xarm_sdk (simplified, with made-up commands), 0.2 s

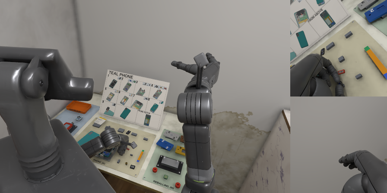R 458 31 591, 38 92 0, 92 -38 10, 96, tips 15 -12 123, 21 106 124, 4 106 125, -13 107 122, -28 104 102. L 377 289 11, 2 1 -100, -85 -53 -2, 0, tips 18 -36 106, 19 -57 108, 7 -44 66, -9 -41 59, -21 -40 53. Base. Camera -33 -291 814, 57 62 -54, 75 -66 5
right.set_servo_cartesian([458.0, 30.8, 590.9, 91.8, -84.1, 155.8])
right.set_gripper_position(850)
right.move_thumb(14.9, -12.1, 123.1)
right.move_index(21.1, 105.7, 124.2)
right.move_middle(3.9, 106.3, 125.3)
right.move_ring(-12.5, 106.7, 121.6)
right.move_little(-28.1, 104.4, 102.2)
left.set_servo_cartesian([377.1, 288.6, 10.9, -178.8, -0.1, -58.2])
left.set_gripper_position(0)
left.move_thumb(17.8, -36.0, 106.1)
left.move_index(18.9, -56.8, 107.9)
left.move_middle(6.8, -43.8, 65.7)
left.move_ring(-9.4, -40.7, 58.6)
left.move_little(-21.4, -39.9, 52.8)
base.move(0.0, 0.0, 0.0)

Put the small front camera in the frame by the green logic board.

right.set_servo_cartesian([458.1, 30.4, 590.9, 91.9, -84.2, 155.7])
right.move_thumb(14.9, -12.0, 123.1)
right.move_index(21.1, 105.6, 124.2)
right.move_ring(-12.6, 106.7, 121.6)
left.set_servo_cartesian([384.3, 310.7, 27.4, -176.1, -0.1, -59.1])
left.move_thumb(18.4, -39.5, 104.2)
left.move_index(19.4, -53.0, 106.1)
left.move_middle(6.8, -44.8, 64.0)
left.move_ring(-10.0, -41.2, 58.1)
left.move_little(-21.2, -40.4, 52.3)
base.move(0.0, 0.1, 0.0)
